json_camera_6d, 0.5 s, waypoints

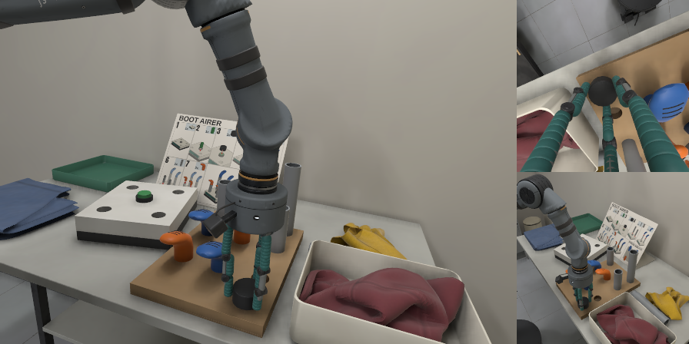R -19 212 565, -9 95 30, -100 -8 -5, 52. Base. Camera 430, 8 -95 -30
{"arm": {"position": [-0.019, 0.212, 0.565], "rotation": [0.027, 0.307, -0.951, -0.996, -0.077, -0.053], "gripper": 0.052}, "base": [0.000, 0.000, 0.000]}

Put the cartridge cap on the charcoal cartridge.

{"arm": {"position": [-0.037, 0.106, 0.581], "rotation": [0.422, 0.311, -0.852, -0.902, 0.051, -0.428], "gripper": 0.044}, "base": [0.000, 0.000, 0.000]}
